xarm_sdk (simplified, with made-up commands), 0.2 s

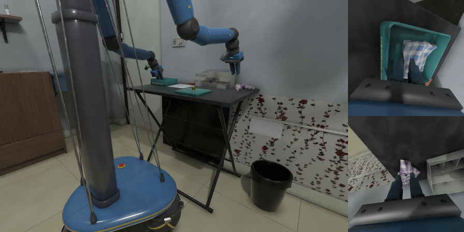R 649 -337 860, 44 -6 -90, 14 99 0, 22. L 581 237 772, 52 1 -85, 85 0 52, 16. Base. Camera -420 -717 922, 73 60 -31, 64 -77 0
right.set_servo_cartesian([648.5, -337.2, 860.3, -179.9, 26.1, 172.2])
right.set_gripper_position(200)
left.set_servo_cartesian([581.3, 237.3, 772.2, 148.4, -0.2, 90.3])
left.set_gripper_position(143)
base.move(0.0, 0.0, 0.0)

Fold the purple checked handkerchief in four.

right.set_servo_cartesian([648.3, -337.4, 860.6, -179.9, 26.1, 172.2])
left.set_servo_cartesian([568.1, 236.9, 793.9, 149.4, -0.1, 90.3])
base.move(0.0, -0.1, 0.0)
